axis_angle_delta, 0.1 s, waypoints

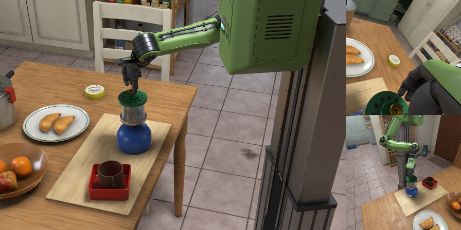R 318 -431 263, 0 -4 -100, 24 -97 3, 36, tips 15 21 125, 24 73 125, 6 72 125, -10 41 66. Base. Camera 395 953 1086, -13 -82 -56, -99 15 1

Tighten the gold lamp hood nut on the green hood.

position: 0.0 0.1 -0.4; rotation: -0.39 -0.19 -0.90 0.3; gripper: 3.6; thumb: 0.0 0.0 0.0; index: 0.0 -0.1 0.0; middle: 0.0 -0.1 -0.1; ring: 0.0 0.0 0.0
base: 0.0 0.0 0.0
